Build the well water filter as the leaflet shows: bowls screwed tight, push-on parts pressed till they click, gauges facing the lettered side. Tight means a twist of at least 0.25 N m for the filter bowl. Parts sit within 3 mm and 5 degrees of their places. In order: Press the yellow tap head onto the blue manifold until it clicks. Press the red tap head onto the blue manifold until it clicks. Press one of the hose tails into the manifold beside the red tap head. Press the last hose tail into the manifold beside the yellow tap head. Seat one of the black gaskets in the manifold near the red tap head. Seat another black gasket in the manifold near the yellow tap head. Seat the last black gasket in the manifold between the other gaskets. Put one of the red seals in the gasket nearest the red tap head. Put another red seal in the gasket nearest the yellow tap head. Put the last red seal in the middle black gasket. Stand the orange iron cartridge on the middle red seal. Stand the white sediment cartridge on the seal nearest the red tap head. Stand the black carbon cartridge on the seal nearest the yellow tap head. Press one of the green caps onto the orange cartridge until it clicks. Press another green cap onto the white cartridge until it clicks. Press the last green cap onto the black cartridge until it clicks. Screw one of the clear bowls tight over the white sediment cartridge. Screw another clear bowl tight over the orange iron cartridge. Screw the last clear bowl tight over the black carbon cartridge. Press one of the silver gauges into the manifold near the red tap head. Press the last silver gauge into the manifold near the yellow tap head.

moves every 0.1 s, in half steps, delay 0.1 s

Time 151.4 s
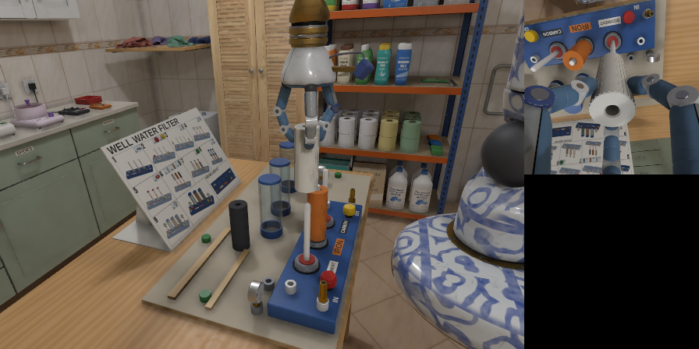C524 R518544388500600500413500452036t500475646i523513646m477513646e597467377

R502514498
R503528497
R502532498
R503532497498500500500
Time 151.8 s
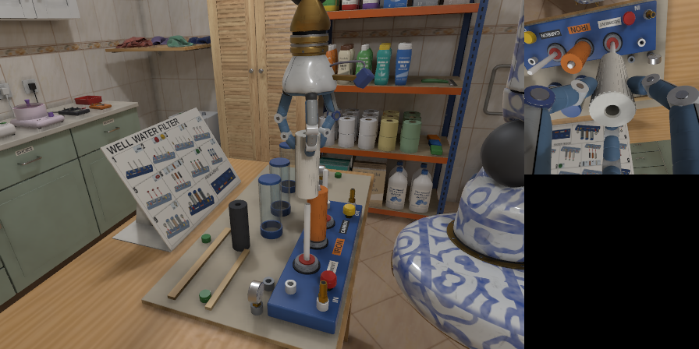C524 R519548388500600500413500451036t500475646i523513646m477513646e597467377

R502532498
R500536500
R500552500
R502566500
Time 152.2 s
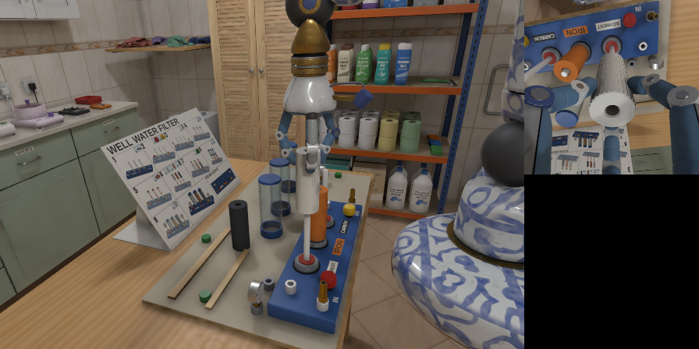C524 R519558388500600499413500451036t500475646i523513646m477513646e594467377

R502578500
R502582500
R500580500
R500572500
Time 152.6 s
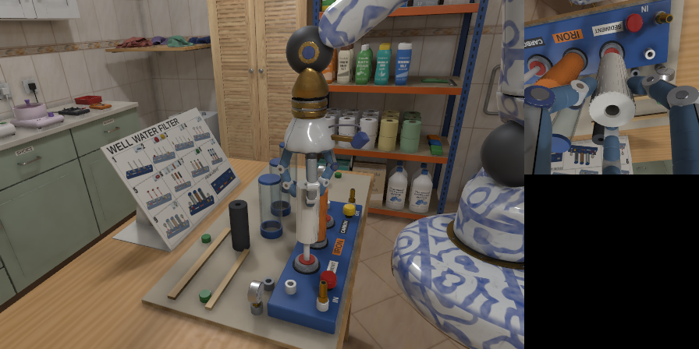C524 R519578388500600499413500451036t500475646i523513646m477513646e586469378

R502552500
R502532500
R502516500
hold
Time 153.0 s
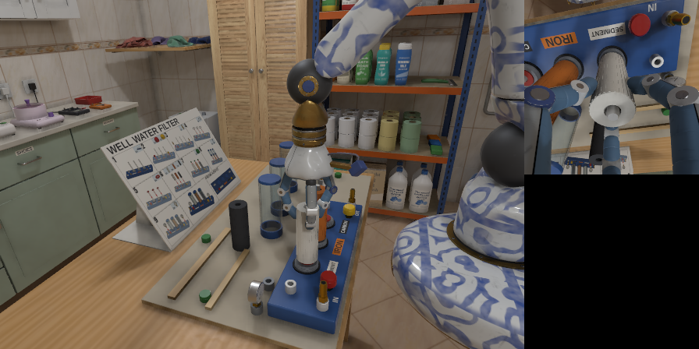C524 R519584387500600499413500451036t500475646i523513646m477513646e581470378

hold
Rt500512495i485491493m516490493
Rt500504498i495497498m506496498
Rt500499500i501500500m499500500
Rt500499500i501501500m499500500
Rt500498500i501501500m499501500
Rt500498500i502501500m499501500
Rt500494500i505502500m496502500
Rt500494500i505502500m495503500
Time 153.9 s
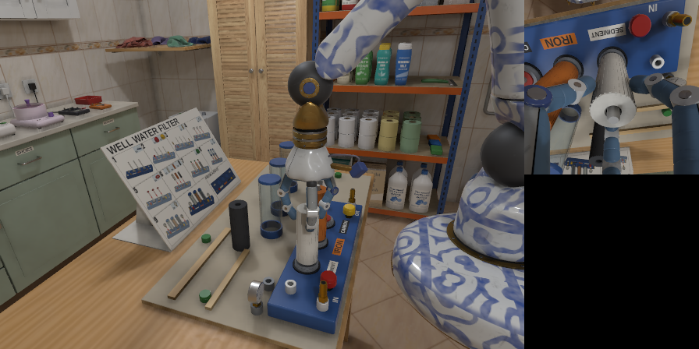C524 R519584387500600499413500451046t500470646i527516646m473516647e581470378

Rt500495500i503502500m496502500
Rm498501500
hold
hold
R498472500t500499500
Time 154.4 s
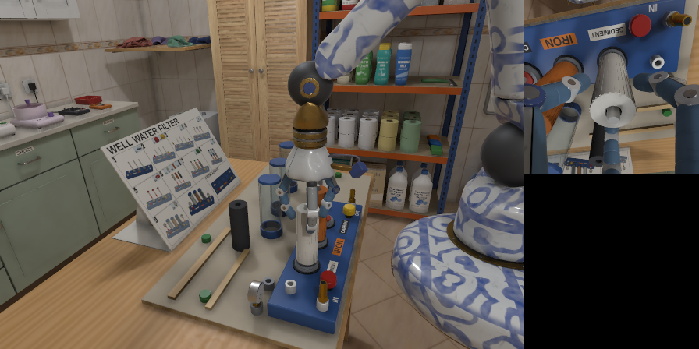C524 R519583387500600499413500451052t500466646i529517646m470517647e581470378

R498444502t500498500i502500500m499500500
R493440506500496500500
R483452514500488500500
R462468531500476500500
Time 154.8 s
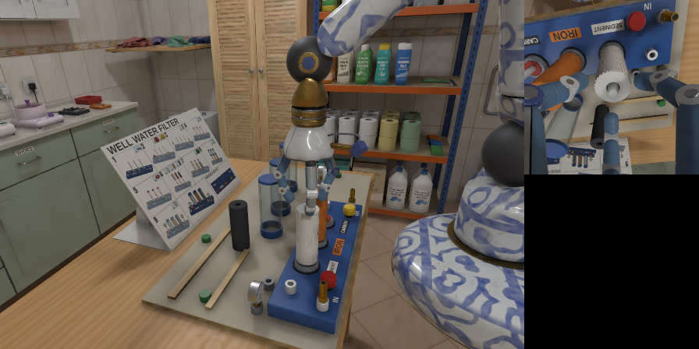C524 R516572390499600499416499446055t500464646i531517646m469517647e586469378

R443482547500464500500
R423498559502452500500
R411512570502446500500
R409524573500444500500
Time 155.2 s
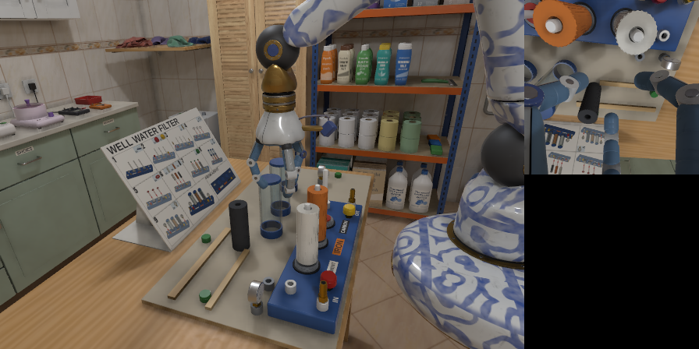C524 R499572403501600500441500419055t500464646i531517646m469517647e571473382

R411532572500442502500
R420542564500446502500
R434550553501454504500
R457552536501466504500
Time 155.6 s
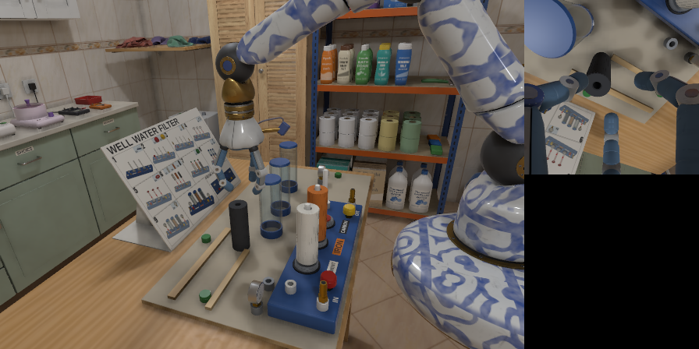C524 R484580415501600500472500404055t500464646i531517646m469517647e554485392

R477548519500480502500
R491528506
R498510500
hold
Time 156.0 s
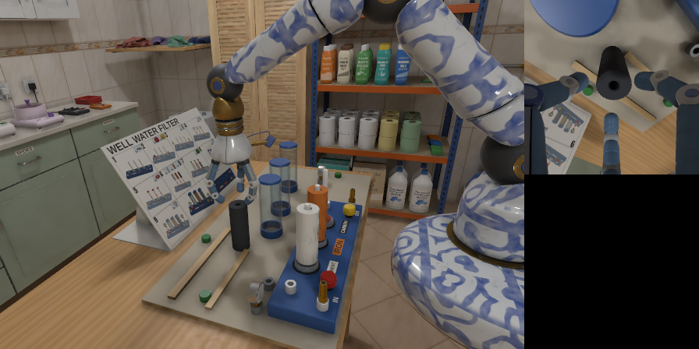C524 R481586418501600500481500402055t500464646i531517646m469517647e550489395

R500500500500500502500
R500500500
hold
hold
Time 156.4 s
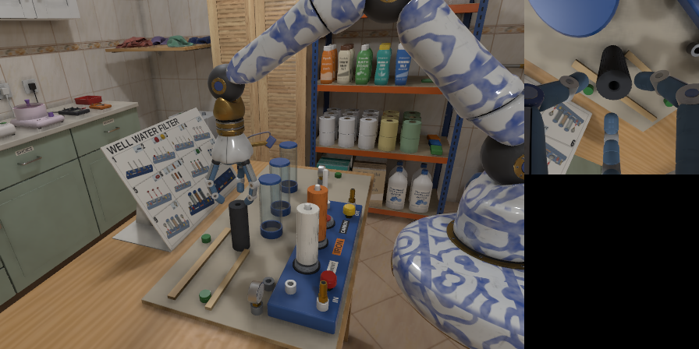C524 R481586418500600500481500402055t500464646i531517646m469517647e550489394

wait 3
R502498498
hold
R500500500
hold
R500510500
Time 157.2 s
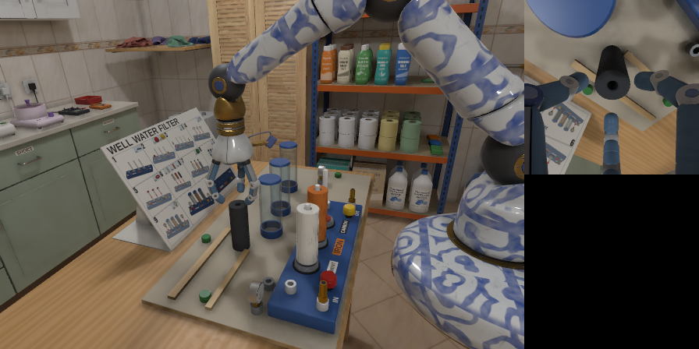C524 R481586418500600500481500402055t500464646i531517646m469517647e550488394

R502530498
R504544499
R502546500e483516497
R502536500
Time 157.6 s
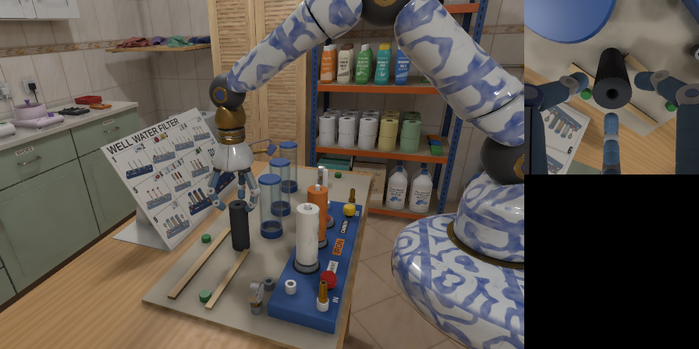C524 R482593418500600500481500402055t500464646i531517646m469517647e547491395

R500516500
hold
hold
Rt500504500i496498500m505498500
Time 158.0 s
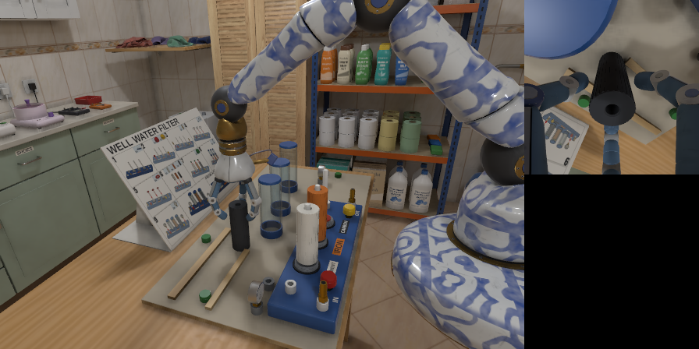C524 R482597417500600500481500402055t500464646i531517646m469517647e547492395

hold
Rt500504500
Rt500504500i496498500m504497500
Rt500504500i496498500m504497500
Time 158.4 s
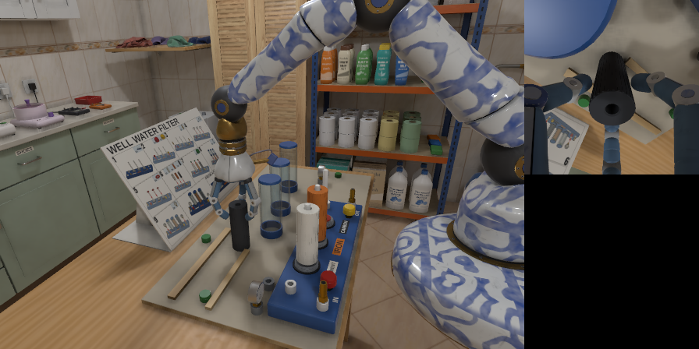C524 R482597417500600500481500402046t500469646i527515646m474515647e547492395

Rt500504500m504497500
Rt500504500i496498500m505498500
Rt500504501i500501501m501500500
Rt500503499i496498499m505497498
Rt500509496i487493494m514492493
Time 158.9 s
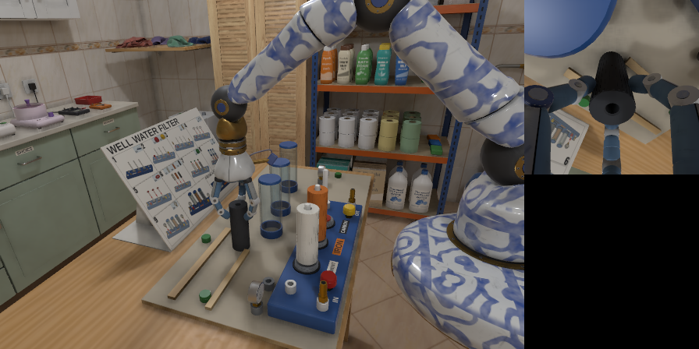C524 R482597418500600500481500402040t500473647i525515647m476514647e547492395

Rt500514493i479487489m522487488
Rt500516493i478487489m522487488
Rt500513495i482490492m518490491
Rt500510496i486492494m515492494
hold
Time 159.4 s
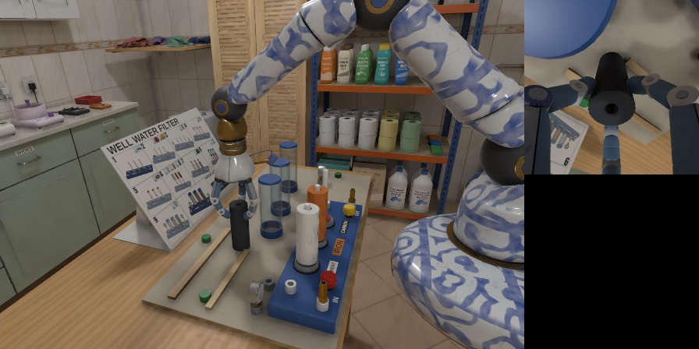C524 R482597417500600500481500402036t500474646i523513646m478512646e547492395

hold
R500468500
R500434500500502500500
R504406501502506500500
